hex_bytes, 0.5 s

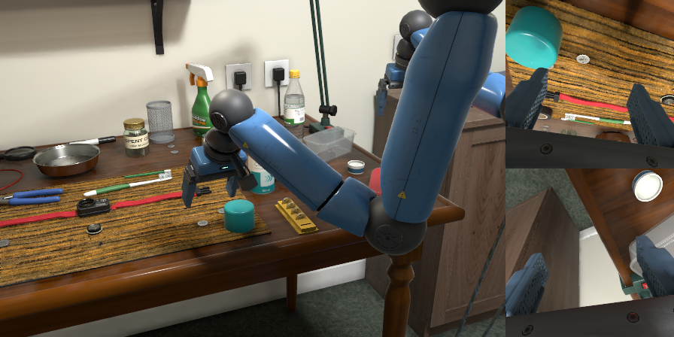R 377 357 1242, -1 96 26, -100 1 -8, 94. L -98 420 882, -25 87 42, -88 -3 -47, 85. Camera 533, -1 39 92, 100 3 0

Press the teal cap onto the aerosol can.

80180080080080080000091946F8487A26286EB188
